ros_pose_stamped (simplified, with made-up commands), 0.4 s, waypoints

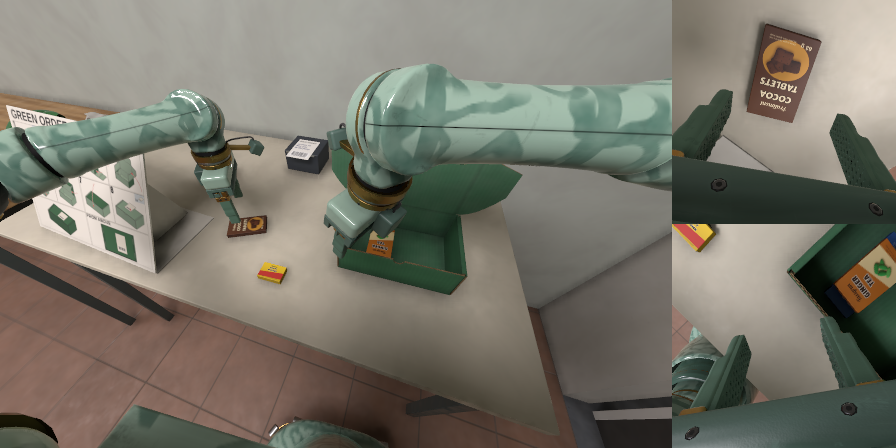R 430 34 177, 15 15 -98, 83 -55 4, 59. L 540 337 90, 0 0 -100, -91 -42 0, 82. Base. Head 12 48. Camera 200 16 465, 65 14 -74, 21 -98 0
right_pose: {position: {x: 0.4296, y: 0.0342, z: 0.1770}, orientation: {x: -0.875, y: -0.473, z: -0.103, w: 0.031}}
right_gripper: {position: 0.0587}
left_pose: {position: {x: 0.5396, y: 0.3370, z: 0.0898}, orientation: {x: 0.841, y: -0.541, z: 0.002, w: 0.000}}
left_gripper: {position: 0.0818}
base: {forward: 0.0000, left: 0.0000, turn_left: 0.000}
head: {pan: 0.209, tilt: 0.838}

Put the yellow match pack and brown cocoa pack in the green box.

right_pose: {position: {x: 0.4242, y: 0.1759, z: 0.1013}, orientation: {x: -0.755, y: -0.648, z: -0.078, w: 0.067}}
right_gripper: {position: 0.0632}
left_pose: {position: {x: 0.5470, y: 0.3363, z: 0.0753}, orientation: {x: 0.827, y: -0.562, z: 0.002, w: 0.000}}
base: {forward: -0.0001, left: 0.0000, turn_left: 0.000}
